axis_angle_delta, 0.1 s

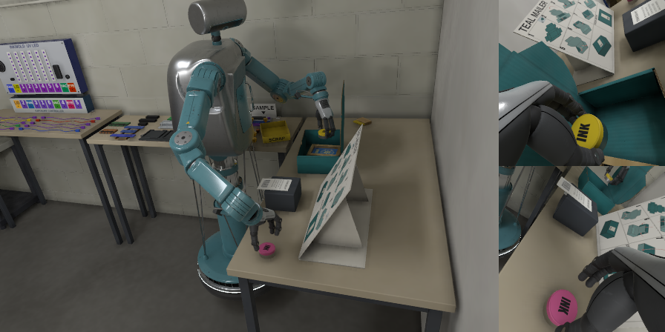R 275 -620 59, 0 0 -100, 50 87 0, 71, tips 15 4 124, 21 89 125, 4 90 125. L 461 -25 134, -2 3 -100, -45 89 3, 44, tips 16 -17 124, 21 -77 125, 4 -76 125. Base. Camera 462 -1526 811, -19 86 -47, 98 16 -12

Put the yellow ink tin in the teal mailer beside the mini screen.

right position: 0.0 0.0 0.0; rotation: 0.91 -0.42 -0.06 0.1; gripper: 7.1; thumb: 0.0 0.0 0.0; index: 0.0 0.0 0.0; middle: 0.0 0.0 0.0
left position: 0.9 -3.4 -3.2; rotation: -0.56 -0.36 -0.74 1.9; gripper: 2.9; thumb: 0.1 -1.6 -0.3; index: 0.0 1.1 -0.2; middle: 0.0 0.7 -0.2
base: 0.0 0.0 0.0
